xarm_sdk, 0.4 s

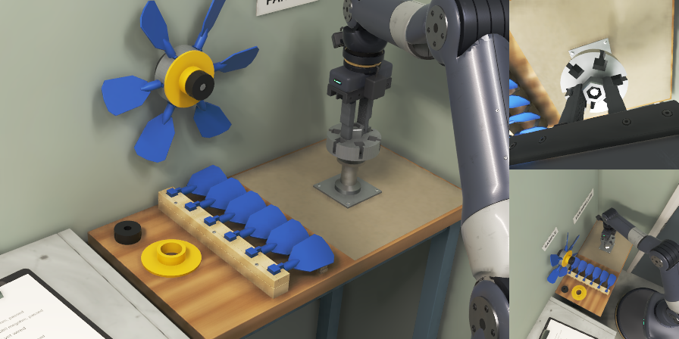R 528 -333 128, 0 -1 -100, -17 -99 1, 29. Base. Camera -160 814 831, 53 -67 -52, -76 -64 5
arm.set_servo_cartesian([527.7, -333.3, 127.7, 179.7, 0.2, -9.8])
arm.set_gripper_position(223)
base.move(0.0, 0.0, 0.0)

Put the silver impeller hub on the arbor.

arm.set_servo_cartesian([527.7, -333.1, 109.9, 179.7, 0.2, -9.8])
arm.set_gripper_position(1)
